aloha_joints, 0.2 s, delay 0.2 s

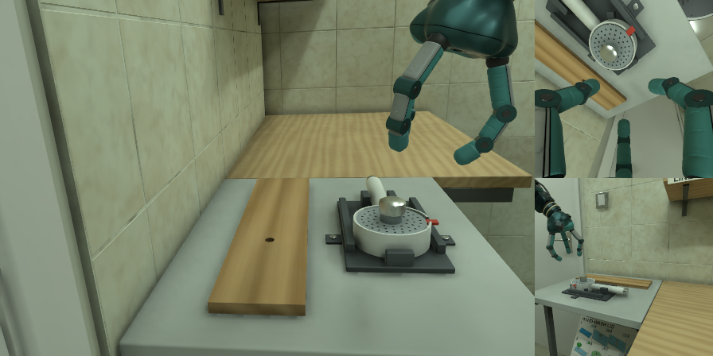R joints -37 -12 122 -45 -96 -88, 357 95 959, 28 10 -96, -50 86 -6, 70, tips 0 -43 152, 38 22 152, -37 21 153. Torso joints 828. Base. Camera 358 556 1064, 34 -89 -31, -94 -35 -4
[-0.648, -0.209, 2.121, -0.788, -1.677, -1.534, 0.47, 0.000, -0.043, 0.152, 0.038, 0.022, 0.152, -0.037, 0.021, 0.153, 0.828, 0.000, 0.000, 0.000]

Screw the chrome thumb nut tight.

[-0.669, -0.220, 2.142, -0.794, -1.653, -1.573, 0.48, 0.000, -0.043, 0.153, 0.038, 0.022, 0.152, -0.037, 0.022, 0.153, 0.828, 0.000, 0.000, 0.000]
